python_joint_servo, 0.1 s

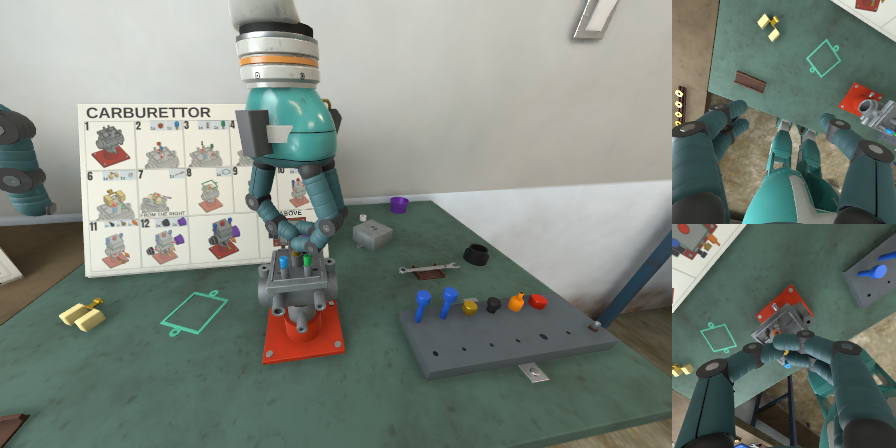R joints 92 34 -75 99 -93 87 30, 412 -3 144, 1 0 -100, -59 -81 0, 0, tips 0 -8 130, 12 -2 127, -12 10 133. L joints 89 79 -71 125 -81 85 -4, 369 236 219, 1 0 -100, 34 -94 0, 80, tips 0 49 146, 12 -48 146, -12 -48 146. Torso joints 480. Base. Head -9 29. Camera 198 -13 281, 87 -13 -48, -15 -99 0
right.servo_j([1.598, 0.593, -1.313, 1.733, -1.627, 1.515, 0.527])
right.gripper.move(0.000)
right.move_thumb(0.000, -0.008, 0.130)
right.move_index(0.012, -0.002, 0.127)
right.move_middle(-0.012, 0.010, 0.133)
left.servo_j([1.560, 1.384, -1.242, 2.183, -1.405, 1.492, -0.075])
left.gripper.move(0.080)
left.move_thumb(0.000, 0.049, 0.146)
left.move_index(0.012, -0.048, 0.146)
left.move_middle(-0.012, -0.048, 0.146)
torso.move(0.480)
base.move(0.000, 0.000, 0.000)
head.move(-0.150, 0.500)

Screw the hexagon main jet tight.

right.servo_j([1.585, 0.598, -1.303, 1.750, -1.635, 1.527, 1.024])
right.move_thumb(0.000, 0.011, 0.115)
right.move_index(0.012, -0.009, 0.122)
right.move_middle(-0.012, -0.012, 0.117)
left.servo_j([1.561, 1.384, -1.242, 2.184, -1.405, 1.493, -0.074])
left.gripper.move(0.081)
head.move(-0.147, 0.499)
